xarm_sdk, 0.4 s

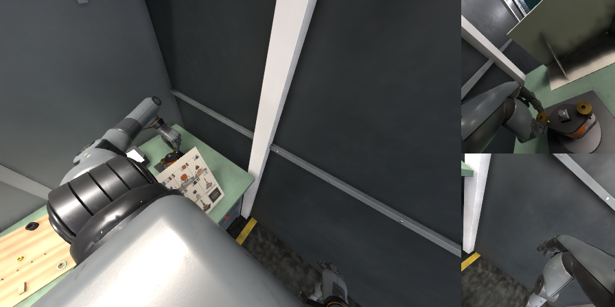R 293 -197 834, 1 1 -100, 100 0 1, 96, tips 17 -13 122, 29 106 123, 6 107 125, -18 107 121. L 326 619 918, 2 -3 -100, -31 95 -3, 8, tips 17 -29 123, 25 -62 125, 6 -45 63, -14 -43 56. Base. Head 40 52. Camera 108 49 1543, 48 40 -78, 64 -77 0
right.set_servo_cartesian([293.2, -197.0, 834.4, 179.6, -0.4, 90.0])
right.set_gripper_position(850)
right.move_thumb(16.8, -12.8, 121.9)
right.move_index(29.1, 106.0, 123.5)
right.move_middle(5.6, 107.0, 124.6)
right.move_ring(-18.0, 106.8, 121.1)
left.set_servo_cartesian([326.5, 619.3, 918.2, -178.2, 0.8, -161.9])
left.set_gripper_position(71)
left.move_thumb(16.9, -28.8, 123.5)
left.move_index(24.8, -61.8, 124.9)
left.move_middle(5.6, -45.0, 63.5)
left.move_ring(-13.6, -43.0, 56.3)
base.move(0.0, 0.0, 0.0)
head.move(40.0, 51.6)

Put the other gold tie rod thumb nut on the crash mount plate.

right.set_servo_cartesian([293.3, -196.9, 834.4, 179.6, -0.4, 90.0])
right.move_thumb(16.8, -12.7, 121.9)
right.move_index(29.1, 105.9, 123.5)
left.set_servo_cartesian([326.0, 619.2, 913.2, -176.6, 0.9, -161.8])
left.set_gripper_position(0)
left.move_thumb(20.6, -44.7, 119.3)
left.move_index(23.9, -47.8, 119.8)
left.move_middle(5.6, -45.0, 63.4)
left.move_ring(-13.5, -43.1, 56.3)
base.move(0.2, 0.0, 0.0)
